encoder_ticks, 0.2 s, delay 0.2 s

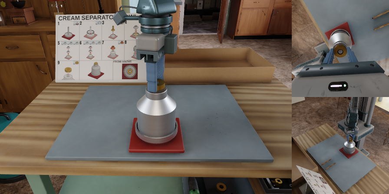R joints -48 14 -5 107 1 59 151, 380 311 177, 0 0 -100, 95 -32 0, 41. Torso joints 459. Base. Camera -69 308 393, 87 6 -50, 5 -100 -3
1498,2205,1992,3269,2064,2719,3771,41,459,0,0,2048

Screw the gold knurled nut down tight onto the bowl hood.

1531,2205,2030,3266,2053,2722,3523,52,459,0,0,2048
